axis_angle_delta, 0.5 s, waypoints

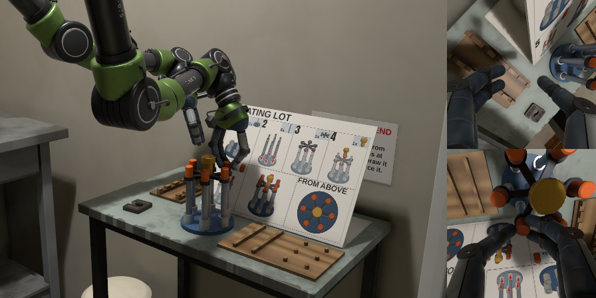R 515 -195 1001, -1 5 -100, 0 100 5, 11, tips 0 -15 145, 12 14 147, -12 13 146. L 610 -17 1009, 3 -34 -94, -75 -63 20, 44, tips 0 31 145, 12 -30 147, -12 -30 147. Camera -467 -916 1389, 77 58 -28, 61 -80 3

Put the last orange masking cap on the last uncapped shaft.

right position: 0.1 -0.1 2.3; rotation: 0.51 -0.41 0.76 0.6; gripper: 2.0; thumb: 0.0 -0.4 0.0; index: 0.0 0.5 0.0; middle: 0.0 0.5 0.0
left position: 0.0 0.0 0.0; rotation: 0.70 0.03 -0.72 0.1; thumb: 0.0 0.0 0.0; index: 0.0 0.0 0.0; middle: 0.0 0.0 0.0
